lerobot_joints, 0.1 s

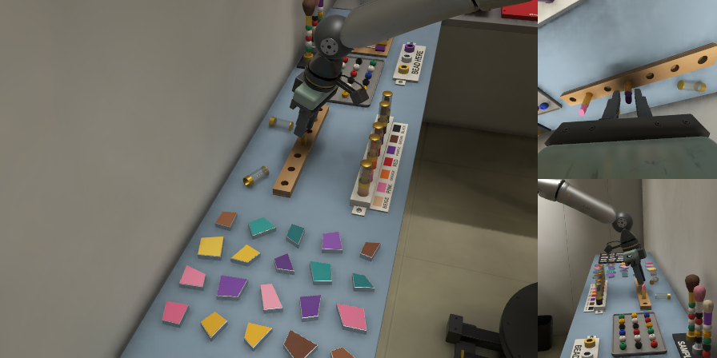R joints -27 58 -30 68 25 45 12, 743 110 57, 27 -7 -96, 26 97 0, 25. Torso joints 495. Base. Camera 500 1000 689, 26 -72 -64, -95 -32 -3
{"j1.pos": -26.8, "j2.pos": 58.3, "j3.pos": -29.9, "j4.pos": 67.8, "j5.pos": 25.4, "j6.pos": 45.3, "j7.pos": 12.0, "grip.pos": 23, "t1.pos": 494.8, "forward.pos": 0.0, "left.pos": 0.0, "turn_left.pos": 0.0}

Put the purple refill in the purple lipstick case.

{"j1.pos": -26.8, "j2.pos": 58.7, "j3.pos": -29.7, "j4.pos": 67.9, "j5.pos": 25.5, "j6.pos": 44.6, "j7.pos": 12.0, "grip.pos": 23, "t1.pos": 494.9, "forward.pos": 0.0, "left.pos": 0.0, "turn_left.pos": 0.0}
